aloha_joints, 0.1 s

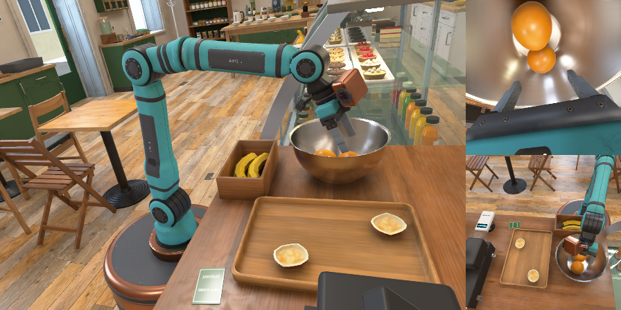R joints 12 2 95 0 58 0, 756 -146 1012, 41 -9 -91, 20 98 0, 92. Camera 716 -955 1394, -30 84 -45, 95 27 -14
[0.207, 0.029, 1.653, 0.000, 1.018, 0.000, 0.84]

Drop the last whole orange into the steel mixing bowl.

[0.208, -0.054, 1.649, 0.002, 1.055, -0.002, 0.87]
